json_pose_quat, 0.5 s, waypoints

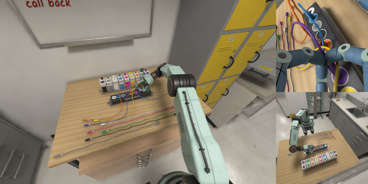R 634 3 99, 0 87 -50, 34 -47 -82, 2, tips 0 -3 132, 11 7 132, -10 5 131. Base. Camera 49 184 647, 68 -23 -70, -32 -95 0
{"arm": {"position": [0.634, 0.003, 0.099], "rotation": [0.495, -0.851, -0.150, -0.089], "gripper": 0.002, "thumb": [0.000, -0.003, 0.132], "index": [0.011, 0.007, 0.132], "middle": [-0.010, 0.005, 0.131]}, "base": [0.000, 0.000, 0.000]}

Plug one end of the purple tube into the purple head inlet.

{"arm": {"position": [0.633, 0.006, 0.098], "gripper": 0.001, "thumb": [0.000, 0.000, 0.130], "index": [0.008, 0.005, 0.130], "middle": [-0.007, 0.004, 0.130]}, "base": [-0.001, 0.000, 0.000]}
